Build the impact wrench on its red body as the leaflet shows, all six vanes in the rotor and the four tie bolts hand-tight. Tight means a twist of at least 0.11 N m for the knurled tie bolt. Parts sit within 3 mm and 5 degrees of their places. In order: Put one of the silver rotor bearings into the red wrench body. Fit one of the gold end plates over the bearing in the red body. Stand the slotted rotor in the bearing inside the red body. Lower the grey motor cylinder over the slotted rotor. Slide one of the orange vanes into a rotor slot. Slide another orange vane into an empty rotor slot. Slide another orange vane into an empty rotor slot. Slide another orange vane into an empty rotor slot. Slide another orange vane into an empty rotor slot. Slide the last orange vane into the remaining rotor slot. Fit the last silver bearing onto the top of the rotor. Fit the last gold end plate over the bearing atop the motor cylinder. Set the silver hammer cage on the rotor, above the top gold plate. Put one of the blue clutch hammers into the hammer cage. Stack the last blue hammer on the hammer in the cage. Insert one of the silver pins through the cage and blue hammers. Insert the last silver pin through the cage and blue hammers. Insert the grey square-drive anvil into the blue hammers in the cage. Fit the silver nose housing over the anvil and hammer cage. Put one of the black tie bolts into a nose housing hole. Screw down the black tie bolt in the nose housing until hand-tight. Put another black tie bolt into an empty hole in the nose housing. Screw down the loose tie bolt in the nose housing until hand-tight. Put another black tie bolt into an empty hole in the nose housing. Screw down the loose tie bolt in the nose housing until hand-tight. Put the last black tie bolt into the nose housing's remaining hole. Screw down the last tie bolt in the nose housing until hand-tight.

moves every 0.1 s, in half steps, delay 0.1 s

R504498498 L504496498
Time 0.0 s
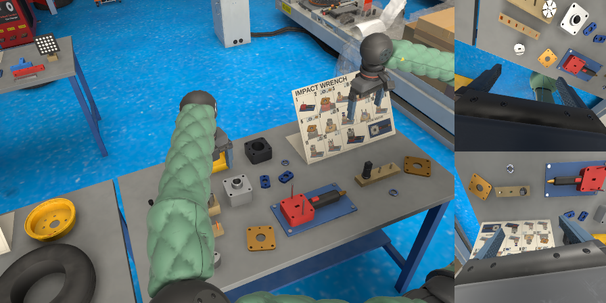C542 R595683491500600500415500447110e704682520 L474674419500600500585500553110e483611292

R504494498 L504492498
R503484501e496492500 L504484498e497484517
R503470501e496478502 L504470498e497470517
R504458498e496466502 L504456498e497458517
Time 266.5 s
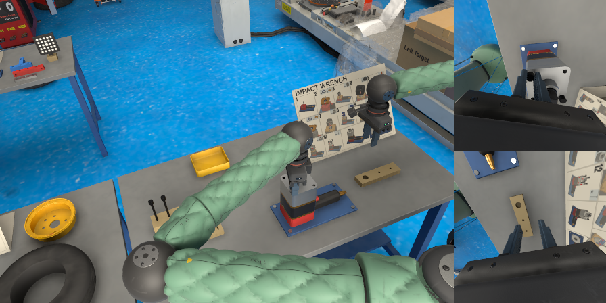C542 R607719494500600500464500593034e731663514 L533714436500600500504500600015e452659340

L501498497500614500500e499496503
L501498497500612500500
L501498497501612502500
L501498497501612502500e503498507
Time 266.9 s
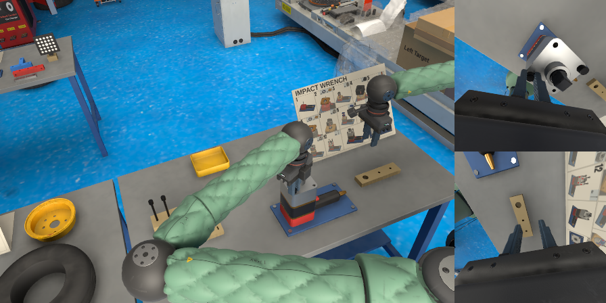C542 R607719494500600500464500593034e731665514 L533715437500600500577500564015e452659340

L501498497501612502500
L501498497499610503500
L498498496499612503500e502502508
L498498496498614501500
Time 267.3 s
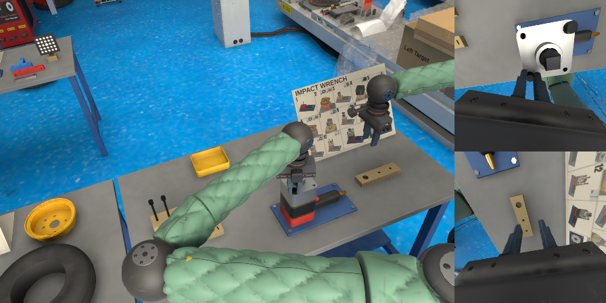C542 R607719494500600500464500593034e731663514 L533715437500600501599500489015e452658340

L498498496499612503500
L498498496499612503500e503498510
Re492506502 L498498496501610502500
L498498496501612502500e500494504
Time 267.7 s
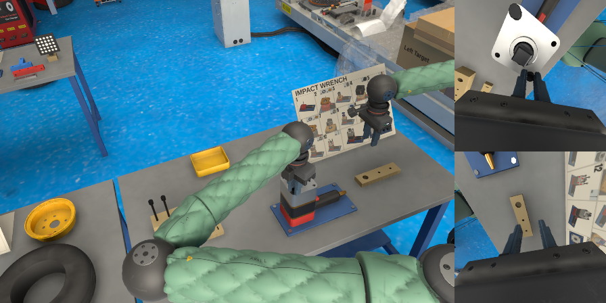C542 R607719494500600500464500593034e731663514 L533715437500600500559500419015e452658340

L496498497499612503500
L497498499499612503500
L497498499501612502500e500498504
L497498499501612502500
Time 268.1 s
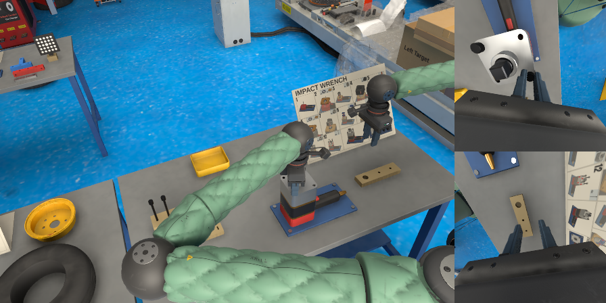C542 R607719494500600500464500593034e731664514 L533715436500600500482500402015e452657340

L497498499501612502500
L497498499501612502500e500498504
L497498499501610502500
L497498499501610502500
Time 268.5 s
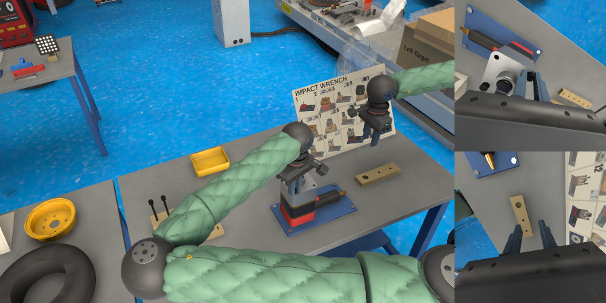C542 R607719494500600500464500593034e731664514 L533715436500600500416500446015e452656340

L498498501501610502500
L498496501501612502500e499496507
L500496500501606502500
L500496500501564502500
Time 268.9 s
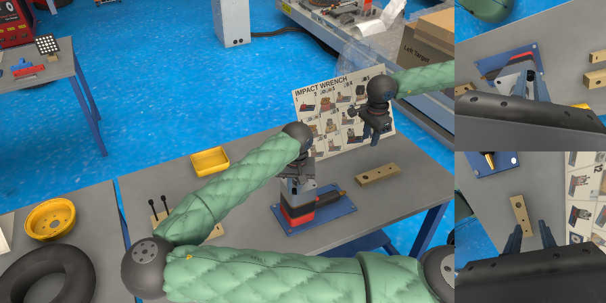C542 R607719494500600500464500593034e731664514 L533715436500600500403500525015e452656341

L500496500503524501500
hold
hold
L500496500500488500514
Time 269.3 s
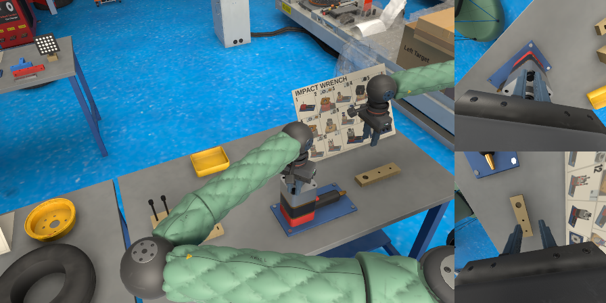C542 R607719494500600500464500593034e731664514 L533715436500600500414500552015e452656340

L500498500500470500507
L500498500501436502500
L500498500501406502500e499500507
L502496499502390499500
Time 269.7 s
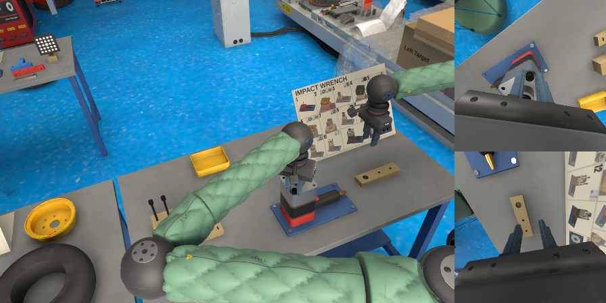C542 R607719494500600500464500593034e731664514 L533715436500600500405500531022e452656341

L501496497502388499500
L501498497500388500500e502508508
L501496497500390500500
L502496499502386499500e500500504
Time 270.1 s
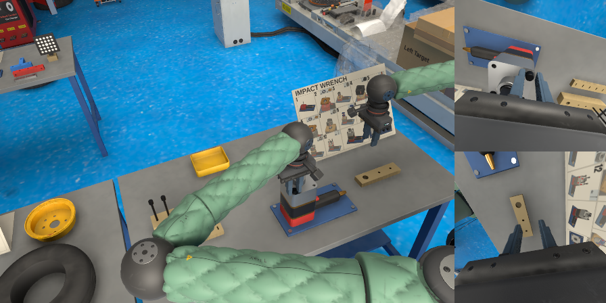C542 R607719494500600500464500593034e731664514 L533715436500600500412500453022e452657340

L501500497502390499500
L502496499500388500500
L502496499499388498500e503508510
L501498497499388498500
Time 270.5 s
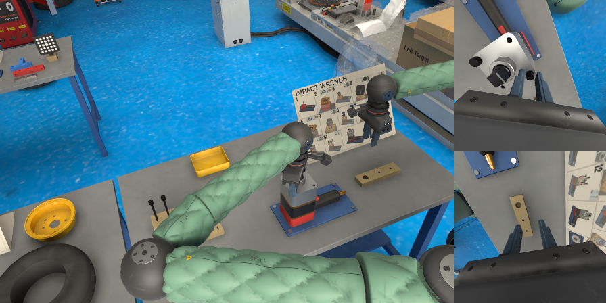C542 R607719494500600500464500593034e731664514 L533715437500600501474501403022e452657340

L501498497500390500500e501506506
L501498497500390500500
L502498499502392499500e500500504
L501498497502388499500
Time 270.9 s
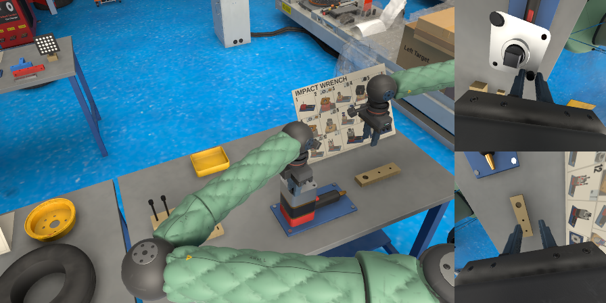C542 R607719494500600500464500593034e731663514 L533715436500600500552500415022e452658340

L501496497500386500500
L502496499499388498500
L502498499499388498500e502506508
L501498497500388500500
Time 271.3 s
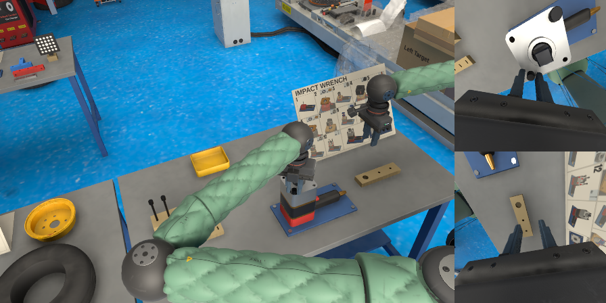C542 R607719494500600500464500593034e731664514 L533715436500600500598500480022e452658340

L501496497500388500500
L501498497502388499500e503506505
L500498500502390499500
L502498499500388500500
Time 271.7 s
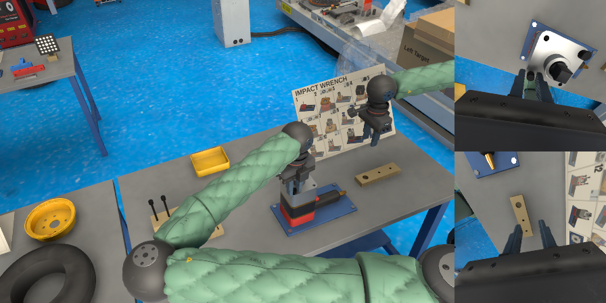C542 R607719494500600500464500593034e731664514 L533715436500600500582500558022e452659340

L501500497500388500500e502508508
L501496497502390499500
L501496497502390499497e500502504
Re495506503 L501498497500388500500
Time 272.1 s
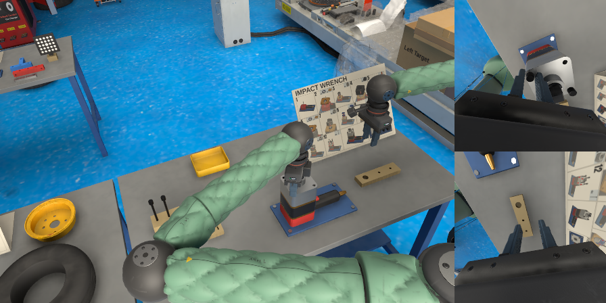C542 R607719494500600500464500593034e731663514 L533715437500600501514500599022e452659340

L502496499500396500488
hold
L502496499502502499500
L502494499502558499500
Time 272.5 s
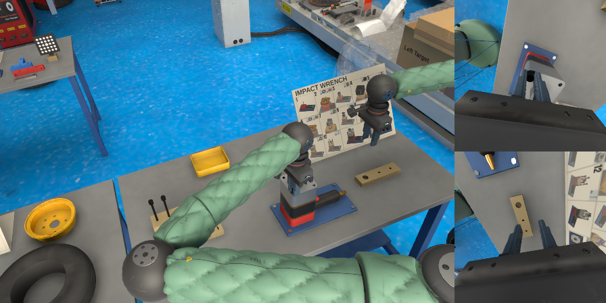C542 R607719494500600500464500593034e731663514 L533715436499600500451500587015e452659341

L502494499500594500500
L502494499500608500500
L502494499500612500500e501500506
L502494499500612500500
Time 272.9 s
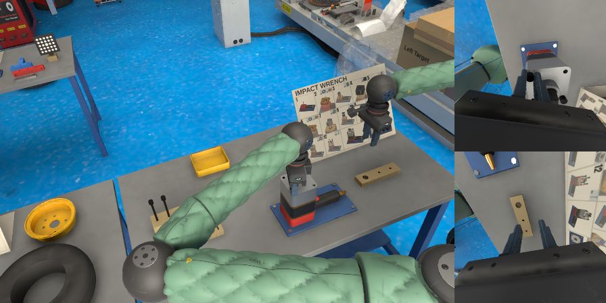C542 R607719494500600500464500593034e731663514 L533715436500600500506500600014e452660340

L501494497501612502500e500494504
L501494497501612502500
L501494497500614500500
L501494497498612501500e502498508
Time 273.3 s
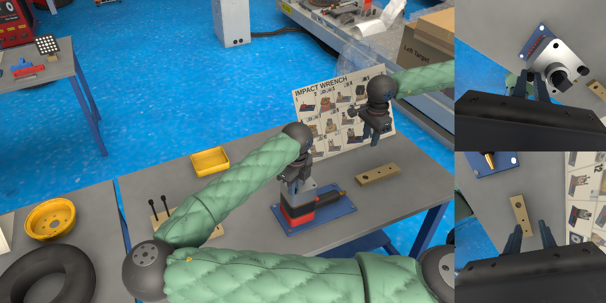C542 R607719494500600500464500593034e731664514 L533715437500600501577500564014e452659340

Re492504502 L500494496499610503500
L500494496501612502500e500494504
Re495512503 L500494496498612501500
L498494496499612503500
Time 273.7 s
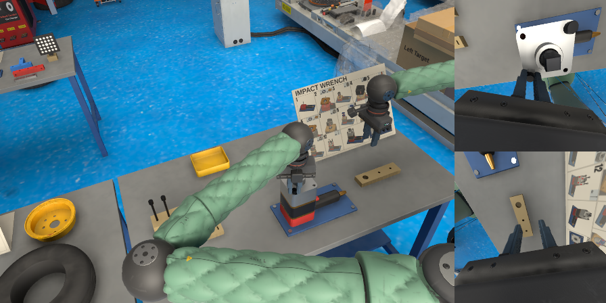C542 R607720494500600500464500593034e731664514 L533715437500600501599500488014e452658340

L498494496499612503500
L498494496501614502500
L498492496499614503500
L496492497499612503500e502500508
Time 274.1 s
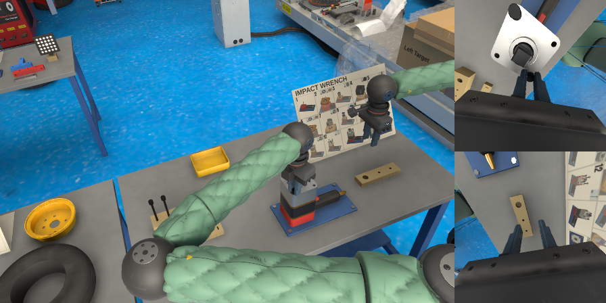C542 R607719494500600500464500593034e731664514 L533715437500600501551500414014e452658340

L496492497501612502500e501494506
L496492497501612502500e499492503
Re492514502 L496492497501612502500e501500506
L497492499501612502500e500498504
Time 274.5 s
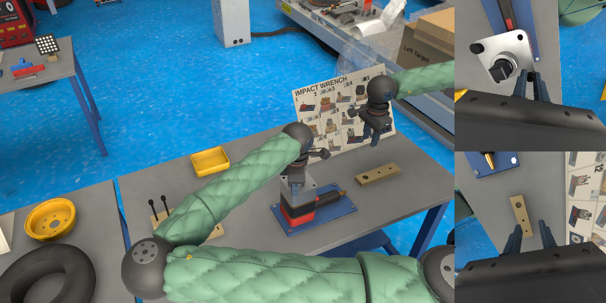C542 R607720494500600500464500593034e731665514 L534715436500600500482500402014e452657340

L497492499501610502500e502498508
L497492499501610502500e502496508
L497492499501614502500
L498492501501614502500
